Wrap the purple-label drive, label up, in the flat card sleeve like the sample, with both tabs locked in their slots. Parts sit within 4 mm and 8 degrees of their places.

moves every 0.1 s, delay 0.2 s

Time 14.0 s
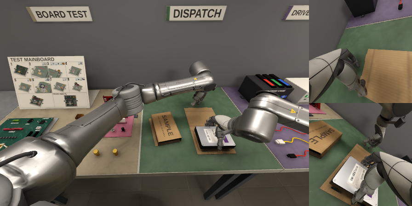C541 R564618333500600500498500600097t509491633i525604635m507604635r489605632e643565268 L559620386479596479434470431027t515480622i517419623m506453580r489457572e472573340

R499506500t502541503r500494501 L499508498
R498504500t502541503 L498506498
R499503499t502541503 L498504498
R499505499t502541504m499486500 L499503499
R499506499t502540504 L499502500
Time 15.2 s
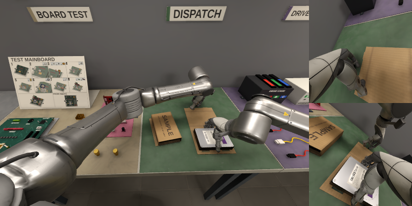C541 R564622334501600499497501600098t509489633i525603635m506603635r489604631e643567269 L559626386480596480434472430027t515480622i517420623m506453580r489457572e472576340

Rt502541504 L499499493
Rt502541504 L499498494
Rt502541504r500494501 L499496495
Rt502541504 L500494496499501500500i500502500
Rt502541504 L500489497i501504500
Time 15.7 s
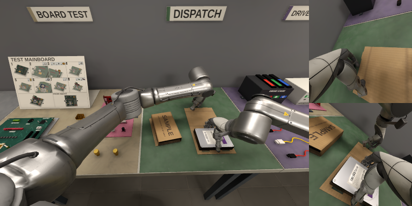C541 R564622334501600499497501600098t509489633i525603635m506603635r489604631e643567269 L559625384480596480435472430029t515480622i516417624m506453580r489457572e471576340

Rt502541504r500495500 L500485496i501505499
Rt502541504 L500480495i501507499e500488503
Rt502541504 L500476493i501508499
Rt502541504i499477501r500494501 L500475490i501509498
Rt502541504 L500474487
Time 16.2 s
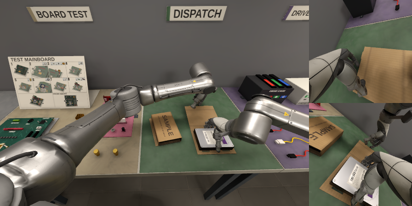C541 R564622334501600499497501600098t509489633i525603635m506603635r489604631e643567269 L559617382480596480434472430029t515480622i516415625m506453580r489457572e470572341

Rt502541504 L500475484i502511498
Rt502541504r500495501 L500476481
Rt502541504 L500478479i502513497
Rt502541504 L500481477i502514497
Rt502541504r500496500 L500485476i502514497
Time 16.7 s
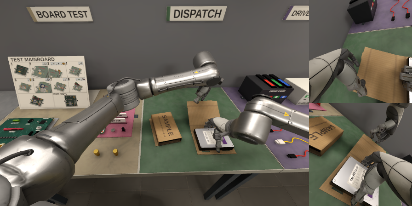C541 R564622334501600499497501600098t509489633i525603635m506603635r489604632e643567269 L559603376481596480435473429029t515480622i516415624m506453580r489457572e469567343

Rt502541504 L499488479
Rt502541504 L498491489i501509499
Rt502541504r500494501 L499491501i499495502
Rt502540504 L499493507i499492502
Rt502541504 L499497511i499493502
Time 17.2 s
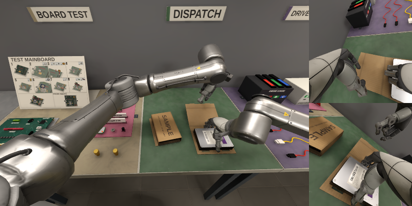C541 R564622334501600499497501600098t509489633i525603635m506604635r489604631e643567269 L559597369480596480434472430023t515480622i518428621m506453580r489457572e469565344

Rt502541504r500495500 L499506518
Rt502540504 L498516525
Rt502540504 L498525526i500499500
Rt502540504r500494501 L499527521
Rt502540504 L499517511
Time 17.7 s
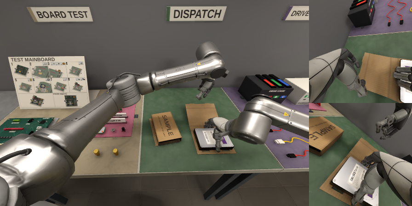C541 R564622334501600499497501600098t509489633i525603635m506603635r489604631e643567269 L559602380480596478434470431027t515480622i517420624m506453580r489457572e471565343

Rt502540504i498476500
Rt502540504r500495500
Rt502540504
Rt502540504 L499500500
Rt502538504i499477500m500488499
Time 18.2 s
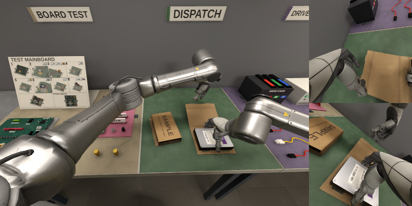C541 R564622334501600499497501600098t509489633i524603635m506603635r489604631e643567269 L559606383480596479434471431027t515480622i517419624m506453580r489457572e472567342

R500506498t500518504i499489501m500494500r500497500 L497503501499500501500
R500505498t500501500i500501500m500500501r500501500 L494509503496500504500
R499503498t500500499m500501500 L491517505494500505500
R500501498t500500499r500501500 L489524506494500506500
R499499498i500500501m500501500r500501500 L490523503496500505500e507502496
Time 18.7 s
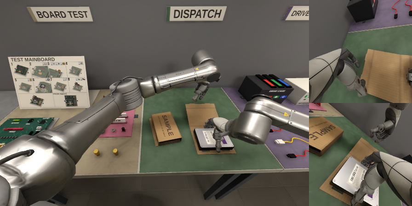C541 R564622334501600499497501600101t508487632i524604635m506605636r488605631e643567269 L558610384476594475435466432027t515480622i517419624m506453580r489457572e474567342

R499497498t500498499i500501500m500501500r500502500 L493516496498500502500
R499491498t499495497i500506500m500506500r500506500 L495509491
R499483499t499492496i500513496m500512497r500512498 L495504487500500500500
R506478501t499490496i500516494m500515495r500514495 L496494486
R518476502i500512494m500511495r500511495 L497483485
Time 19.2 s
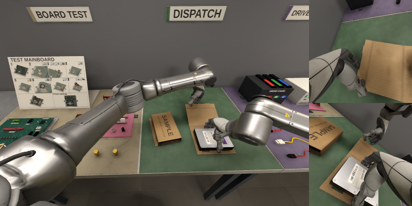C541 R564619333500600500498500600104t508482629i525614634m506612635r488612631e643565268 L554619382471591470437458434027t515480622i517419624m506453580r489457572e472570341

R532479503t500497499i501510495 L498474482
R544485505t500501500i501506496 L498467479
R550490506t500502500i500505496 L498464475500500500500
R552491507t500503501i500504497 L498464469501500499500i500501500
R551491506i500504497 L497467463502502498500
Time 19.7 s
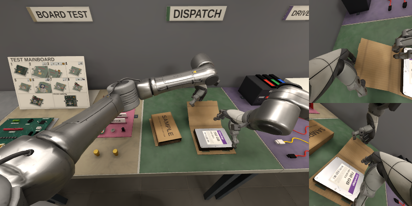C541 R583610336500600500497500600104t507477627i525621631m506623630r488623626e650553254 L553605372472591471437459434028t515480622i517418624m506453580r489457572e468567343

R551491506t500502501i501504497 L496471459503504496500i500502499
R544492505t500501500i501504497 L496476455503507495500i500503499e490498503
R533494504i500504497 L496483453503510496500
R519496502i500504497 L496490452503512495500i500503499
R507498501i500504497 L495497453503513495500
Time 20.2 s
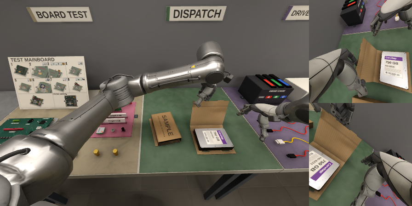C541 R607606339500600500497500600104t508480627i525621631m506623630r488623626e653546240 L552592352476595479430468437028t515480622i516418624m506453580r489457572e461565345

R500499500i500504497 L494505453504513494500i500503499
R498499499i500504497 L493512454504513492500i500503500
R494499498i501504497 L490520460504513491500i500503500
R488499497i501504497 L487527469504513491500
R478499496501500500500i501504497 L485531480503512491500
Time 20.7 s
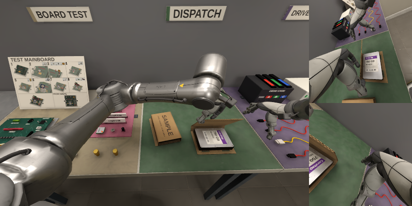C541 R610605340500600500498500600104t508480627i524621631m506623630r488623626e653546239 L550594328485599493413483453027t515480622i517420623m506453580r489457572e455576344

R467498494i500504497 L484533491502511491500
R459498493501500500500i500504497 L486532499502508492500i500500501
R454498492502500500500i500504497 L488530503502505493500
R453498491i500504497 L492524504502502494500i500499500
R453499490501499500500i500504497 L496518503i500498500
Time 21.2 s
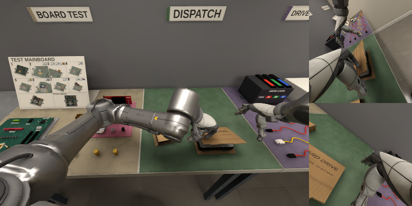C541 R593605337500600503498497600104t508480627i525621631m506623630r488623626e652549246 L544612322502600501404502471026t515480622i517421623m506453580r489457572e439594337

R457501491501499500500i500504497 L499511501500500499500
R462503493501500500500i501504497 Li499498501
R471507495501500500500i501504497
R482513496i501504497 Li499498501
R491513497i500504497 Li499498501
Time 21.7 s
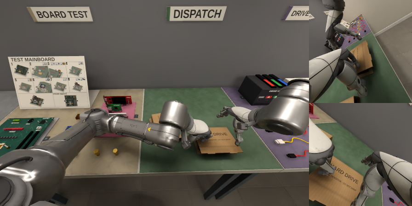C541 R573606333500600505498495600104t508480627i525621631m506623630r488623626e648556261 L543617323505600502404505472027t515480622i517421623m506453580r489457572e435598335

R496510498i500504497
R499506499i500504497
Ri500504497 Li499498500
Ri500504497
Ri500504497
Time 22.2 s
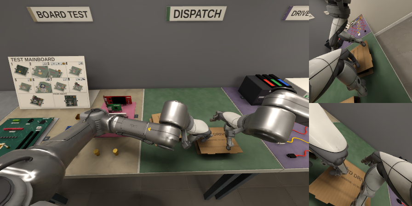C541 R570612333500600505497495600104t508480627i525621631m506623630r488623626e647559262 L543617323505600502404505472027t515480622i517419624m506453580r489457572e435598335

Ri501504497
R499504499i501504497
R499511500501500500500i501504497 L499499500
R499516500i500504497
R499517499i500504497
R499516499i500504497 Li500501500
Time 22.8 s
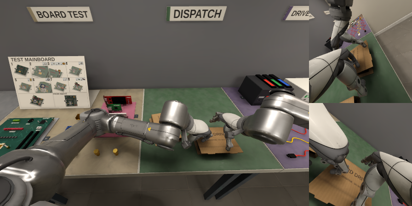C541 R570616333500600505497495600104t508479627i525621631m506623630r488623626e647562262 L543617323505600502404505472028t515480622i516418624m506453580r489457572e435598335

R499514499i500504497
R499513499t500502501i500504497 L499499499
R499514499t500504502i500500499m500498501r500498501
R500512497t500500501i500503496m500502498r500502499
R500509495t499497499i500508494m500506495r500506496
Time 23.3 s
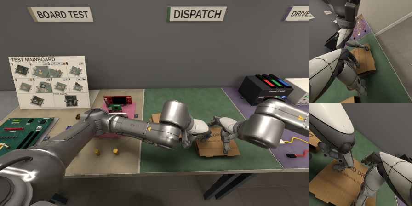C541 R570621333500600503497497600104t507478627i524621632m506623630r488623626e646565263 L543617323505600502404505472027t515480622i516419624m506453580r489457572e436598335

R500505494t499494498i500511491m500508494r500508494
R499503493t499496499i500505496m500503498r500503497
R499502495t500501500i500493504m500496503r500494504
Rt500500499i500494504r500495504
Rt500500499i500495504m500495504r500495503
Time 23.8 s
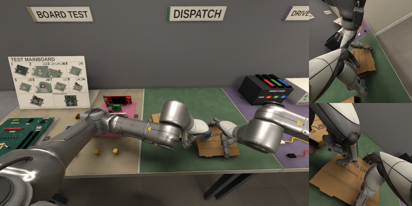C541 R570624330500600505497495600104t506470624i524627626m506627626r488627622e647566260 L543617323505600502404505472027t515480622i516419624m506453580r489457572e435598335

Ri500500499m500495503r500495503
Rt500500501m500495503r500495503
Rt500507504i500493503m500498500r500499500
Rt499519509i500487506m500495500r500497501
Rt499530512i500481507m500491501r500496501
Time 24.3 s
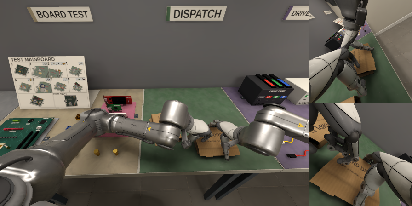C541 R570624330500600506497494600104t506468622i524624627m506623630r488622627e647566260 L543617323505600502404505472027t515480622i516419624m506453580r489457572e435598335

R499500500t498530510i499479506m500489501r500495502
R499500501t498530510i499479506m500489502r500495502
R499500502t498529509r500495502
R499500502t497526507m500490502r500495502
R499500502t496520505i499483505r500495502
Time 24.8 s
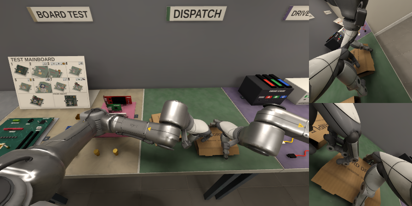C541 R570624331500600506497494600104t508482630i525617631m507618630r489619628e647566260 L543617323505600502404505472027t515480622i516419624m506453580r489457572e435598335

R499500502t495519504i499482505m500491502r500495501
Rt495519504i499482505r500495501
R499500501t495520504
Rt495524503i499479506m500487504r501498501 Li500501500
Rt496527502i499477507m500487504
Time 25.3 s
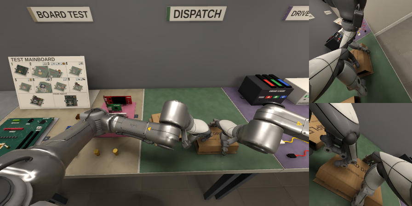C541 R570623333500600507497493600104t508484631i525614632m507614632r489615629e647566261 L543617323505600502404505472027t515480622i516419623m506453580r489457572e435598335

Rt496527502i499476506m500487503r500498501
Rt495523501i499474506r500497501
Rt494520500i498471506r500496501
Rt493520500
Rt493519500r500495501
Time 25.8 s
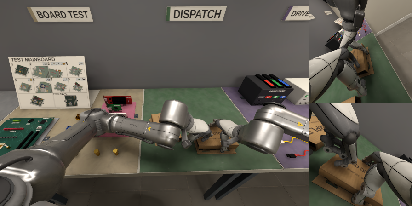C541 R570623333500600508497492600104t509494632i526617633m507613635r489615629e647566261 L543617323505600502404506472027t515480622i517419623m506453580r489457572e435598335

Rt492518500i499472506
Rt491511500i499478506m500490502r500496501 L499502499
Rt491505499i499481505m500492501r500497501 L499504499
Rt492502499i499483505m500493501r500498501 L499506499
Rt493500499i499484505 L498507499
R498502498t494500499i499487504m500495501 L498508499
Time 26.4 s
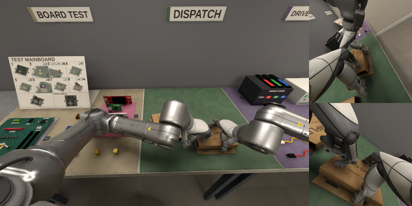C541 R570623333500600509497491600104t509492631i526617633m507613635r489614630e647566261 L543617323506600502404506472027t515480622i517420623m506453580r489457572e435598335

Rt494500499i499488504 L498507499i500500501
Rt495500499i500490504m500497501r500493502 L499504499
Rt495501499 Li500500501
R499503497t495501499r500495501
Rt496502500i500491503r500497501
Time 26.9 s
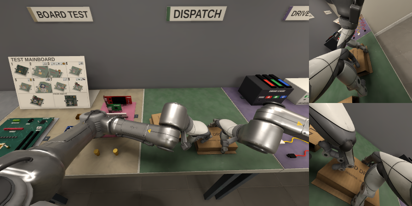C541 R570623334500600508498492600104t508486629i525615634m507611636r489611631e647566261 L543619323506600502404506472027t515480622i517420623m506453580r489457572e435600334

Rt496502500m500499500 Li499499501
Rt498501500i500496502r500498500 L498500500
Ri500499500m500499500r500499500 L498496500
R499502497t500499500i500501500m500501500r500501500 L498488500
R499501497t500499500 L496476502
R499498497t500498499i500501500m500501499r500501500 L493464505t500503502i500497501
R499492497i500501499m500501499r500501500 L489456508t499506505i500493504
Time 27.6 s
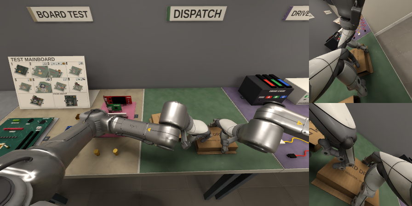C541 R570622333500600507497493600104t508485629i525617633m507613636r489613631e647566261 L542614323505600502404506472027t515480622i516419624m506453580r489457572e435596336

R500483497t499495498i500505497m500504497r500504499 L488457509i500493505
R502471496t499494498i500509494m500509494r500509495 L490466507t499504503
R507463494i500506496m500511493r500510494 L494478503
R514461491i500502498m500507496 L497491501
R519461489t500501500i500499500m500502499r500503498 L499498500
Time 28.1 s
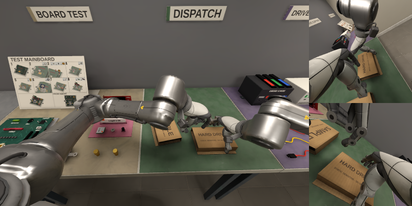C541 R571614332500600506497494600104t507479627i525624629m507620631r489620628e648558259 L538596327505600502404506472038t513486627i516411629m506453580r489457572e433582342

R520463487
R518468488
R513477491 Lt500500501
R507486494
R502494498
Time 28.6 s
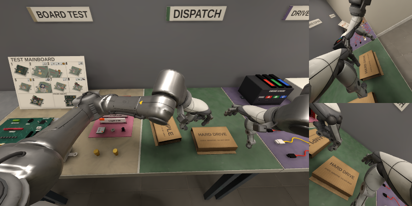C541 R581595326500600506497494600104t508479627i525624628m507624628r489625625e652543245 L538595328505600502404505472038t513487628i516411629m506453580r489457572e433582342

hold
hold
R499499499
hold
hold
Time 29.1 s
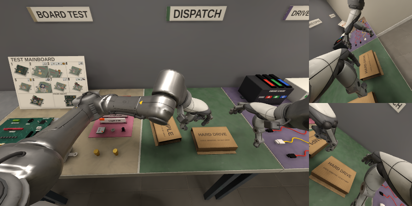C541 R582593325500600506497494600104t508479627i525624628m507624628r489625625e652541244 L538595328505600502404505472038t513487628i516411629m506453580r489457572e433582342

hold
hold
hold
hold
hold
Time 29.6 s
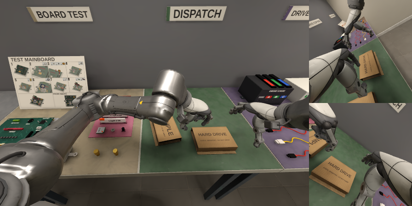C541 R582593325500600506497494600104t508479627i525624628m507624628r489625625e652541244 L538595328505600502404505472038t513487628i516411629m506453580r489457572e433582342

hold
hold
hold
hold
hold
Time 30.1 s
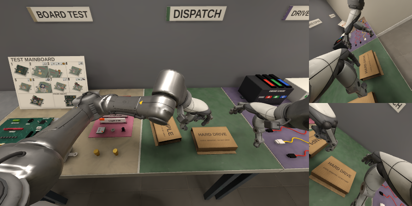C541 R582593325500600506497494600104t508479627i525624628m507624628r489625625e652541244 L538595328505600502404505472038t513487628i516411629m506453580r489457572e433582342

done
